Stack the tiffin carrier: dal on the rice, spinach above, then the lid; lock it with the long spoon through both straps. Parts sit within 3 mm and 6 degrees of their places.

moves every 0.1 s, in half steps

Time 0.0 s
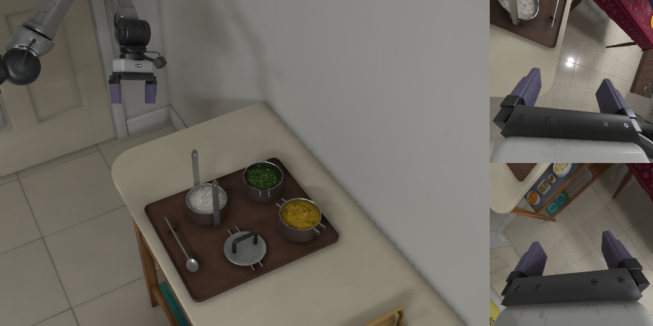C545 R352770470554583513503514401094e257774460 L426762572500577437426457448094e387705670

hold
B500502495
B500509482
B500517465
B499526449
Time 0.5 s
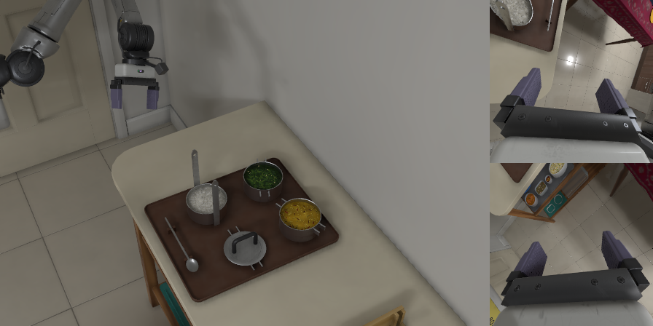C545 R347770468554583510496514401094e254774464 L428762565495577437423457453094e394705666

B498531437
B497534431
B496534431
B495530437
B494524448
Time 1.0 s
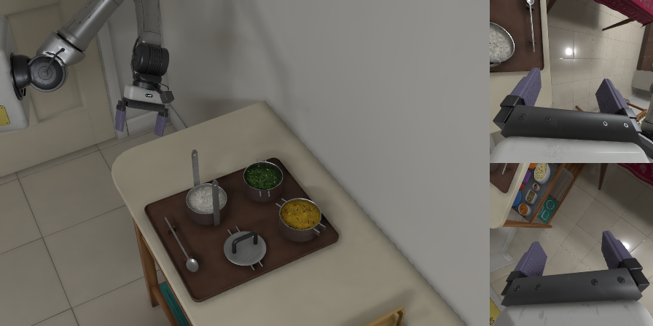C545 R333770466555583498475514404094e240774483 L433762543482578440415457470094e423705648

B495517463
B497509481
hold
hold
hold
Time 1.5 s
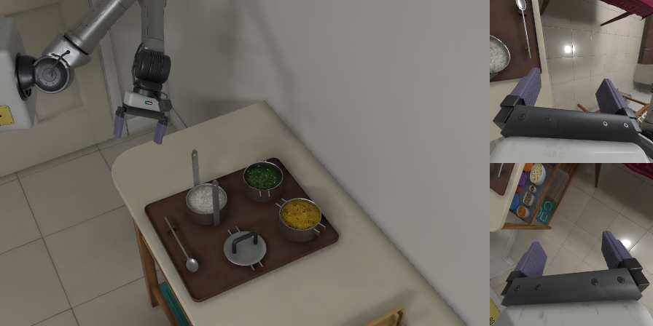C545 R328770467555583494468514406094e236774490 L433762537478578441413457476094e431705642

hold
hold
R500502500 L500502500
R500512500e500512500 L500512500e500512500
R500528500e500528500 L500528500e500528500
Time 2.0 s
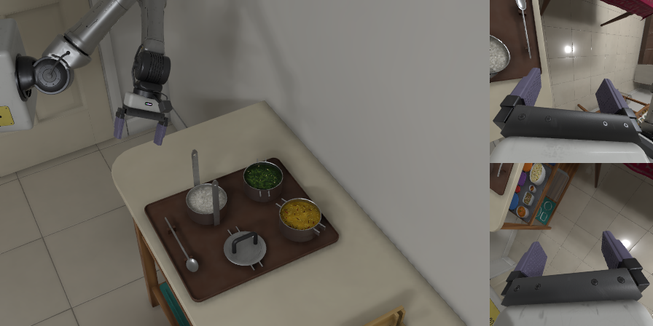C545 R328772467555583494468514406094e236775490 L433764537478577441413457476094e431706642

R500544500e500544500 L500544500e502542499
R500554500e498550501 L500554500e503546498
R500552500e498548501 L500552500e502546499
R500548500e498546501 L498546501e500544500
R500542500e500542500 L500540500e498542501
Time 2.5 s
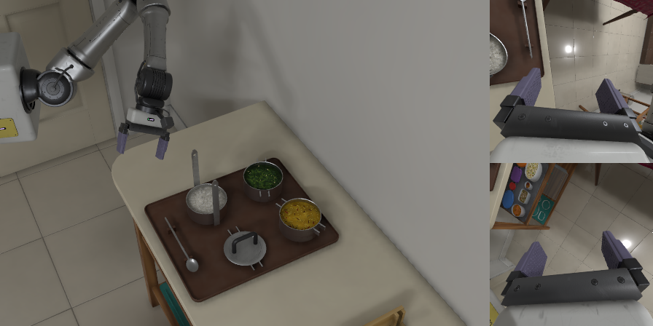C545 R328785467555583494469514406094e236787490 L433777537478577441413457476094e431717641

R500540500e500542500 L500540500e498542501
R500532500e502538499 L500532500e497542502
R500516500e502522499 L500518500e497528502
R500504500
hold
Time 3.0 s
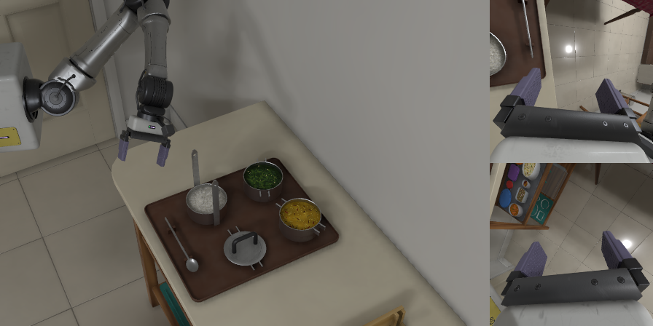C545 R328790467555583494468514406094e236794490 L433782537478577441413457476094e430725642

hold
hold
L498492501
L501482502
L511476503
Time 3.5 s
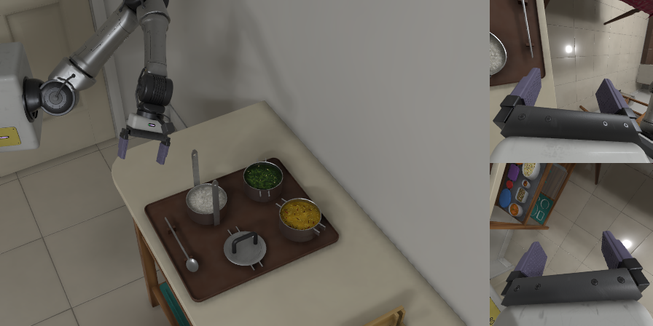C545 R328790467555583494468514406094e236794490 L433780537478578441413457476094e430725642

L525480504501498497500
L549492509501494495500
L572504516502490492460
L593516520501488490460
L606522524502488487460
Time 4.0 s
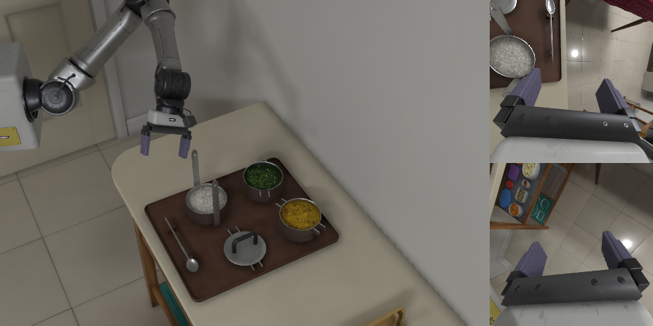C545 R328790467555583494468514406094e236794490 L450780540487579440412463470094e430726643

L612528525502488487500
L614530524501488486460
L616532521501486486460
L616534516504486486460
L617534511504486486460
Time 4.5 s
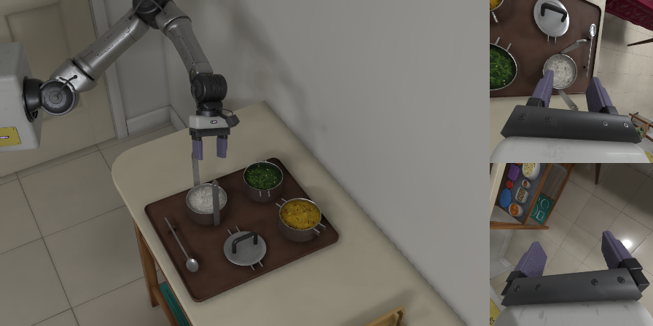C545 R328790467555583494468514406094e236794490 L480788546502581441412473460052e436732641

L618534503501486486464
L616534497501486486500
L615534491504486486500
L615532484504486486500
L616532477501486486500
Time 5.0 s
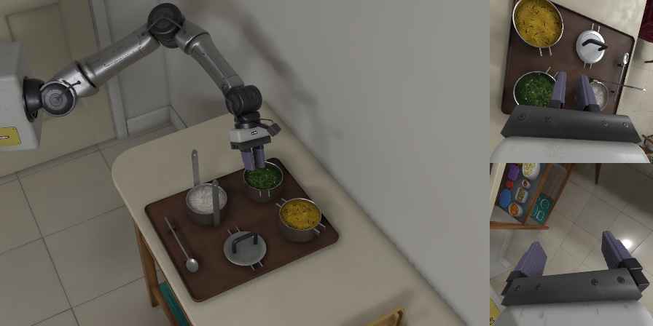C545 R328790467555583494468514406094e236794490 L510796544519581444415484449020e446740630

L614532473501486486500
L610532471501486486500
L601530471501486486500
L591530470502488487500
L576528476501490490500
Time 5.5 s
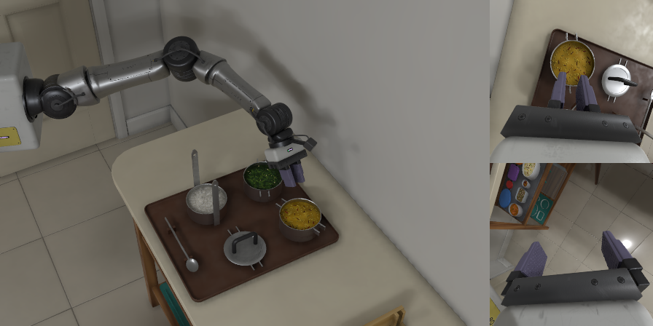C545 R328790467555583494468514406094e236794490 L536804537533579448420494440020e456757613

L554524485500492493500
L535516489
L530514492500496496500
L532516495500494496500
L531516494500494496500
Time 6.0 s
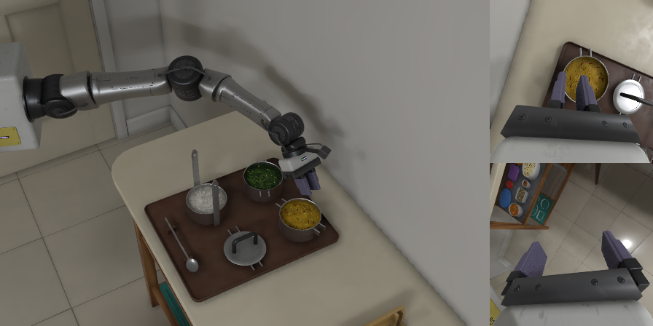C545 R328790467555583494468514406094e236794490 L545809535539578450423497436020e459766604

L527520491501496495500
L524526490501496495500
L518524494
L508516498499498498500
hold
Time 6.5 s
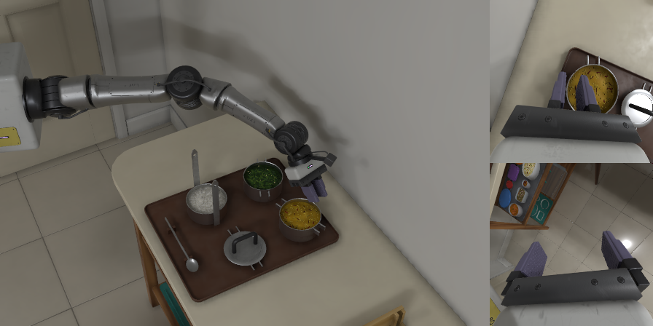C545 R328790467555583494468514406094e236794490 L550813533542577451424500434020e459768595

hold
hold
hold
L500510500
L501520502
L501530502
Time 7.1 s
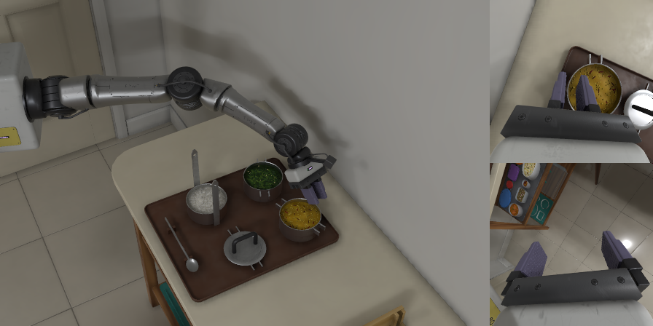C545 R328790467555583494468514406094e236794490 L550816534542577451425500434020e460769596

L500530500
L500524500
L500514500500500500480
L500508500
L500504500
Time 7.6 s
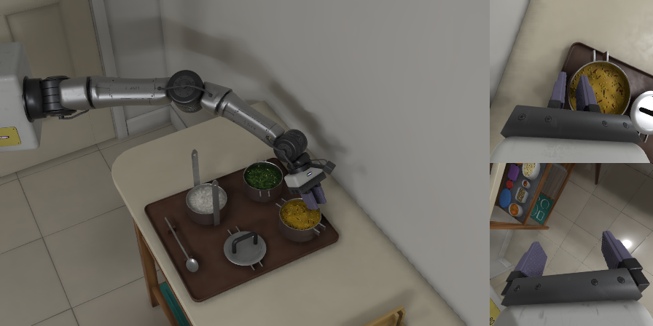C545 R328790467555583494468514406094e236794490 L550821534542577451425500434020e460771595

hold
hold
hold
hold
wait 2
L500492500
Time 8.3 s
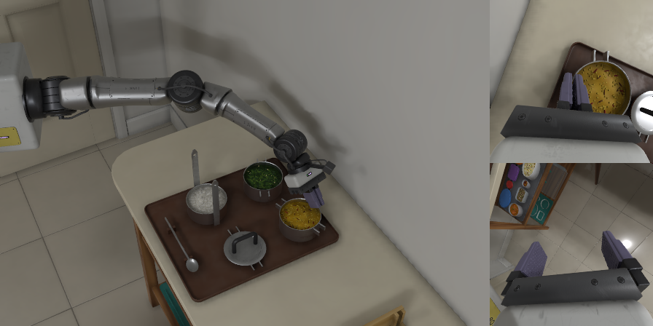C545 R328790467555583494468514406094e236794490 L550821534542577452425500434004e460771595

L500478500
R500500500 L499454498
L499436498498502501500
L493424504498506501500e499484526
L485422511500508500500e499490542
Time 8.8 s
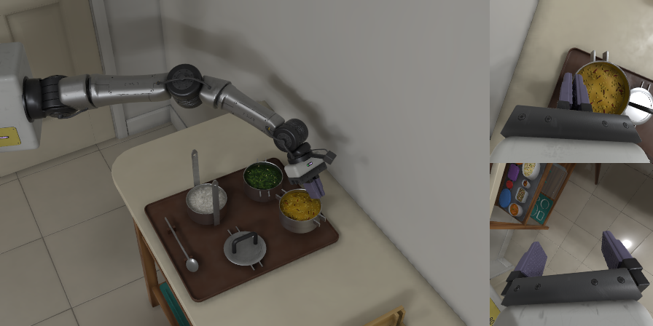C545 R328790467555583494468514406094e236794490 L549809534541577451423500436004e459767597

L480428517500508500500e501494546
L479446515498506501500
L479464512498504501500
L478472510498504501500e499504535
L479472512498504501500e496490533
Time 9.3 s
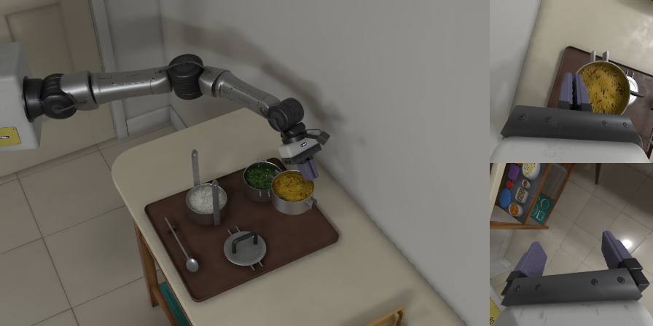C545 R328790467555583494468514406094e236794490 L543797538539577449420501440004e459767608

L480470514498504501500e495476528
L480470514498504501500e493468527
L470466520498506501500e486456540
L454460532498508501500
L439456542498510501500
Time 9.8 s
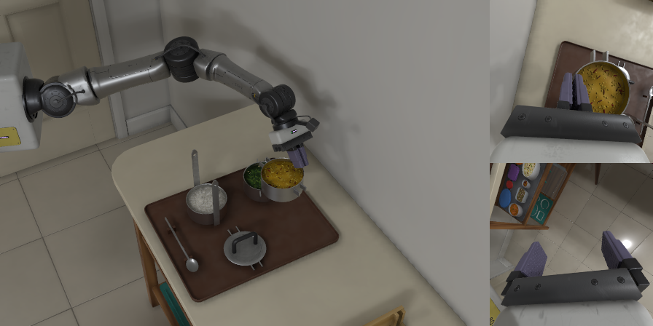C545 R328790467555583494468514406094e236794490 L536789542536576447417500444004e456758619

L423454542500510500500
L409450534501512502500
L398448520499514503500
L395446503499514503500e460462555
L393446488500512500500e463466544
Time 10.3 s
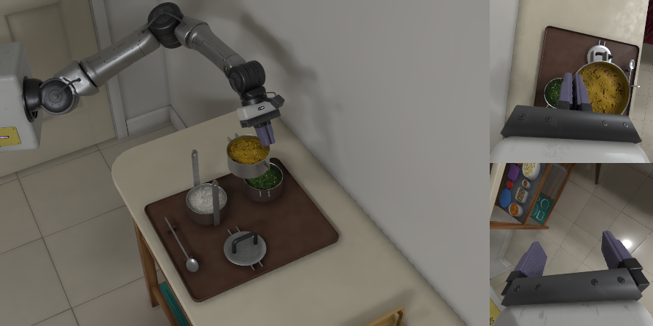C545 R328790467555583494468514406094e236794490 L515779550531577444412500452004e445743637

L395448478500512500500e467466531
L402456474498512501500e471468522
L413468474498512501500e478476513
L437486479498510501500e486486508
L459504485500508500500
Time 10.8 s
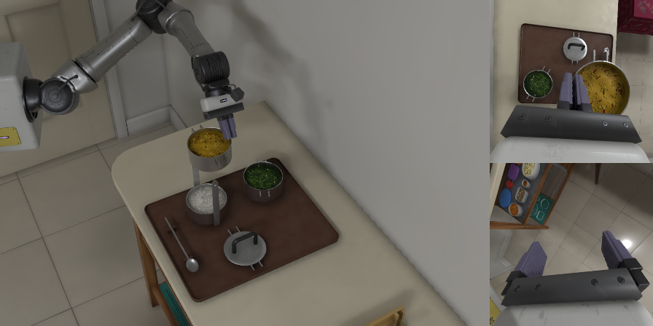C545 R328790467555583494468514406094e236794490 L490769545525577441408500461004e437736643

L478512490500506500500
L490510494
L499504498499502503500
hold
hold
